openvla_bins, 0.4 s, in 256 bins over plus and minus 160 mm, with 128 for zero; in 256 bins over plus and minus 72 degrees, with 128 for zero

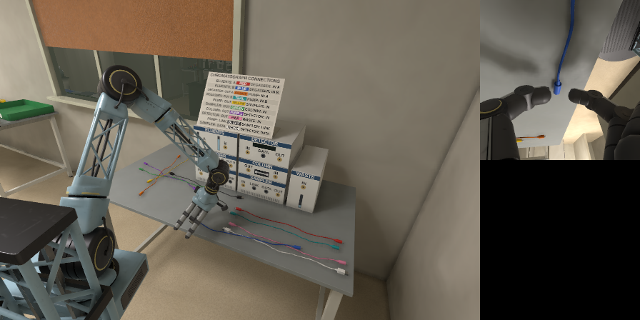R -198 268 1102, -41 78 47, -38 32 -87, 25, tips 0 -25 158, 30 124 157, 0 23 160, -30 125 157. Base. Camera 774, 4 -89 -45

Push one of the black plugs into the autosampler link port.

113 93 134 130 94 112 41 128 128 128 128 128 128 128 128 128 128 128 128 128 128 128
